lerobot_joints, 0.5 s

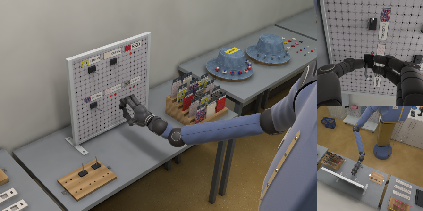R joints 9 45 -30 83 39 -21 45, 889 -668 972, 90 -44 -5, 5 -2 100, 20, tips 0 -25 159, 15 18 160, -15 18 160. Torso joints 914. Base. Camera 221 834 2076, 25 -79 -56, -94 -34 5
{"j1.pos": 9.4, "j2.pos": 44.6, "j3.pos": -29.7, "j4.pos": 83.1, "j5.pos": 39.2, "j6.pos": -21.3, "j7.pos": 45.1, "grip.pos": 13, "thumb_x.pos": 0.0, "thumb_y.pos": -25.0, "thumb_z.pos": 159.3, "index_x.pos": 15.2, "index_y.pos": 17.7, "index_z.pos": 159.9, "middle_x.pos": -15.2, "middle_y.pos": 17.6, "middle_z.pos": 160.3, "t1.pos": 914.3, "forward.pos": 0.0, "left.pos": 0.0, "turn_left.pos": 0.0}

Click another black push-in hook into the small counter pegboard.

{"j1.pos": 14.5, "j2.pos": 42.9, "j3.pos": -29.7, "j4.pos": 74.1, "j5.pos": 37.0, "j6.pos": -15.3, "j7.pos": 47.2, "grip.pos": 4, "thumb_x.pos": 0.0, "thumb_y.pos": -21.4, "thumb_z.pos": 157.8, "index_x.pos": 15.2, "index_y.pos": 15.8, "index_z.pos": 159.0, "middle_x.pos": -15.2, "middle_y.pos": 14.6, "middle_z.pos": 159.1, "t1.pos": 914.4, "forward.pos": 0.0, "left.pos": 0.0, "turn_left.pos": 0.0}
